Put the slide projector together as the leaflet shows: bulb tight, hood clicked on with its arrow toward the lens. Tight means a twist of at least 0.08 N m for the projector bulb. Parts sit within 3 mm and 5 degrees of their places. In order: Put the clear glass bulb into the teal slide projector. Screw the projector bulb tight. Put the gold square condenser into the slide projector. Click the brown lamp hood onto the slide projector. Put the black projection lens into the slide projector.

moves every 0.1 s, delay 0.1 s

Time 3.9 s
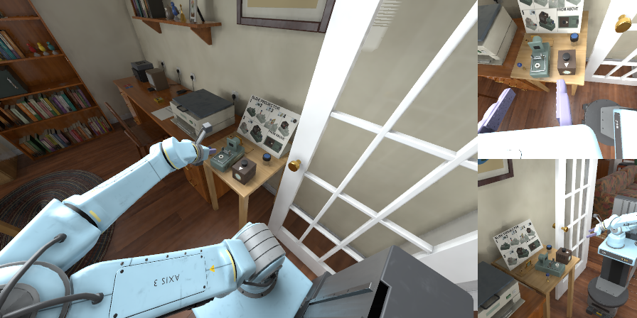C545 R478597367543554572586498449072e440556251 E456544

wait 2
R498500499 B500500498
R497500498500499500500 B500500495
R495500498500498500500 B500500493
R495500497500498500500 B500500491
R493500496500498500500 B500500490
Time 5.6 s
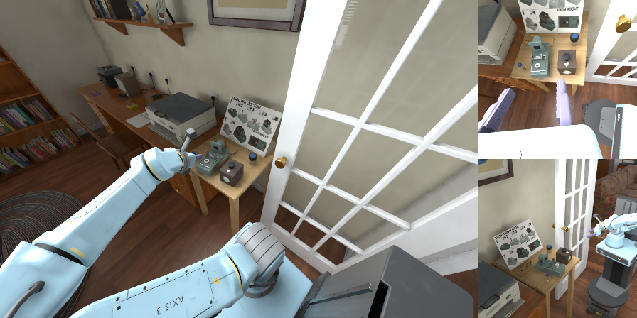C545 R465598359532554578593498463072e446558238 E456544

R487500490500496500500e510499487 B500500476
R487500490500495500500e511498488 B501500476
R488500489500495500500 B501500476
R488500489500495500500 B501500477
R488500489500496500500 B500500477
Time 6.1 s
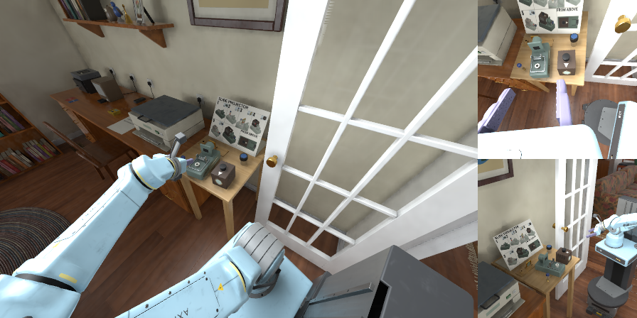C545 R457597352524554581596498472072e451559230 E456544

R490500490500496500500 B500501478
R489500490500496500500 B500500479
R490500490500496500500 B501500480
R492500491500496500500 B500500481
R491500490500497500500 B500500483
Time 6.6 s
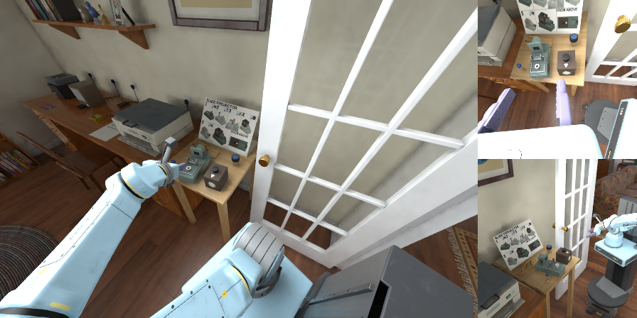C545 R452597347518554582598498479072e455560224 E456544

R494500493500497500500 B500500485
R493500493500497500500 B501500486
R494500494500498500500 B501500487
R495500495500498500500 B500500490
R496500496 B500500492
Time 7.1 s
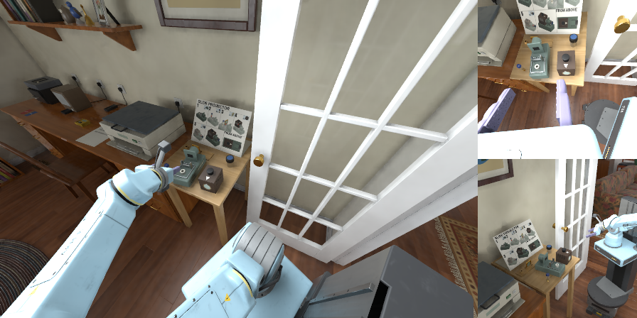C545 R448597343514554583599498484072e458561221 E456544

R498500497 B500500494
R498500498500499500500 B500500496
hold
R501500500
hold
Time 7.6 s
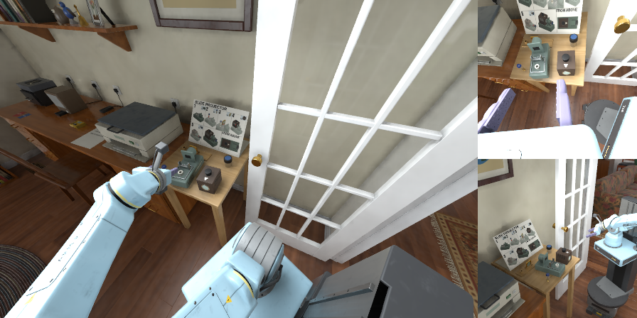C545 R447597342513554583599498485072e459561220 E456544

hold
hold
E507498
E528492
E554484
E570480
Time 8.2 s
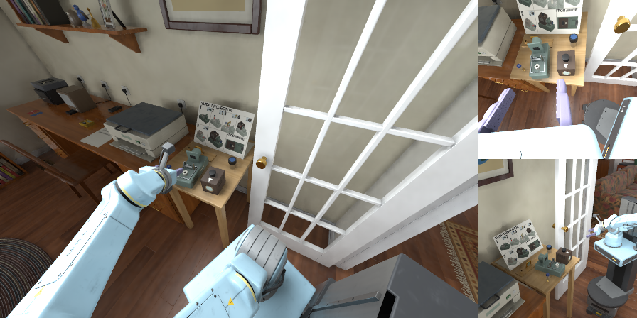C543 R458598346521554582597498476072e458562224 E462543

E563482
hold
hold
hold
hold
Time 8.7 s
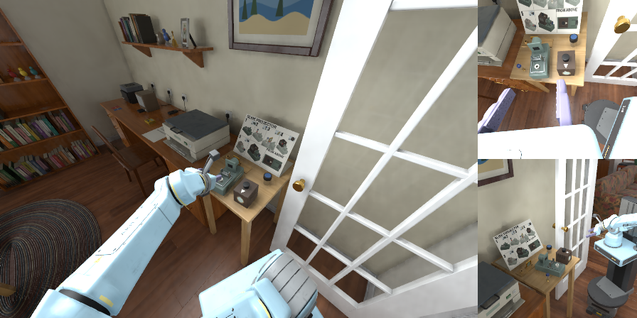C539 R484599352538554575590498455072e457563233 E474539

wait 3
B500500498
B500501488
B500501473
B501500458
B501500445
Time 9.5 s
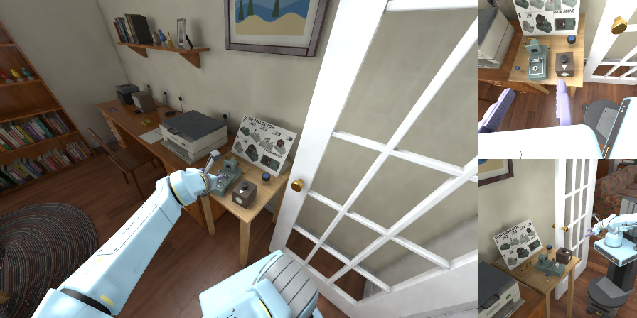C539 R485599352539554575589498455072e457563235 E475539

B501501436
B501501430
B502500429
B501500433
B500501440
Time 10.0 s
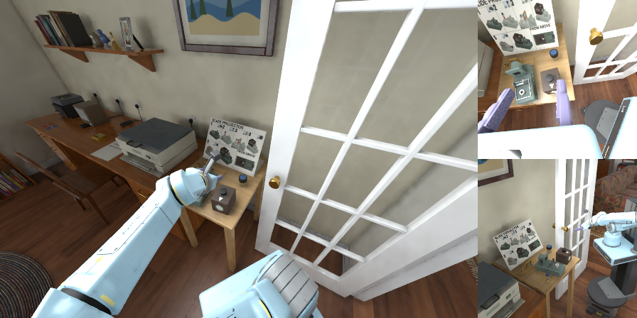C539 R485599352539554575589498455072e457563235 E475539

B500500450
B500500462
B500500478
hold
hold
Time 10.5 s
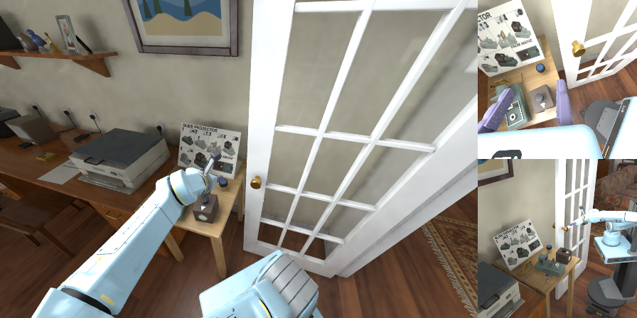C539 R485599352539554575589498455072e458563233 E475539

hold
hold
hold
hold
R497500501500499500495
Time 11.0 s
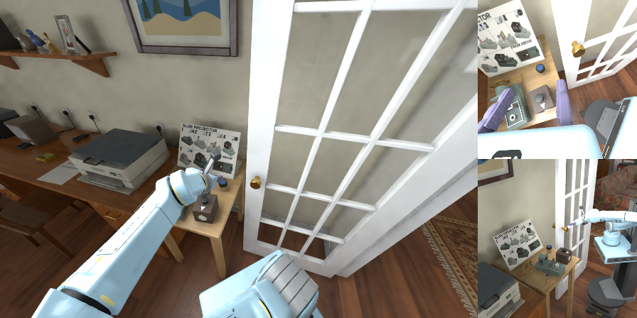C539 R485599352539554575589498455072e457563233 E475539

R492500503499499500481e496504502
R481501506498497500500e492508505
R469503510497494501487e492505508
R458504514496492501500
R450505517495490501500
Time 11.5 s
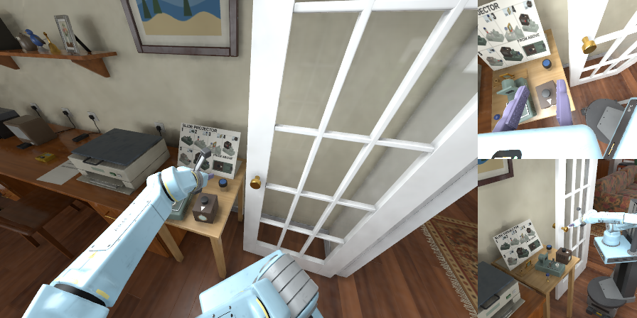C539 R471600357532557576593497463045e454565236 E475539

R445507519495489501500
R443509519495489502500
R443512519494489502500e494492526
R445514518494489502500e494494528
R445518518494489502500e492498529
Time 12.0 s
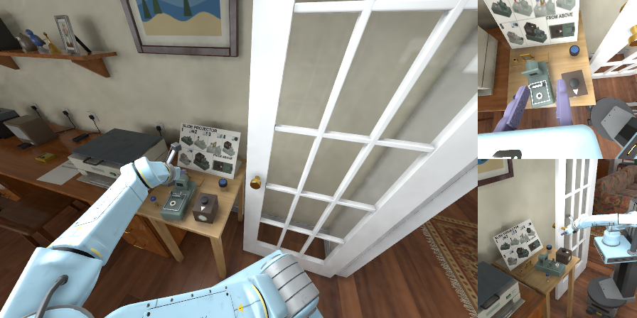C539 R444605366517565574598496481045e451563246 E475539

R446521517495489501500e490503530
R448524517495490501500e488506531
R449528517495490502500
R452532516496490502500
R456536514496491502500
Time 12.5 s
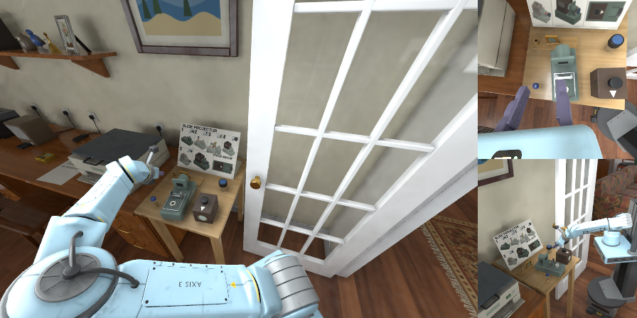C539 R416618375502572570600497499045e444566263 E475539

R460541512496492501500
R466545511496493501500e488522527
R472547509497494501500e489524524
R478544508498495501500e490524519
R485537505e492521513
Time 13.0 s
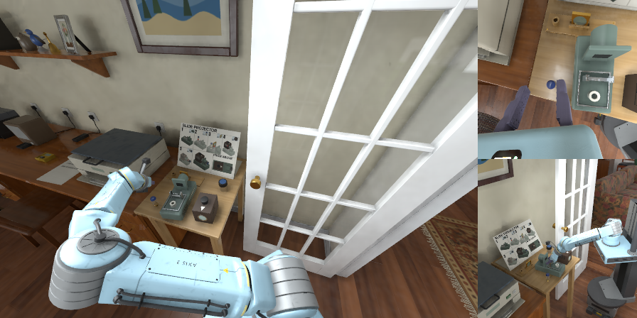C539 R396643381492576564599499513045e436581279 E475539

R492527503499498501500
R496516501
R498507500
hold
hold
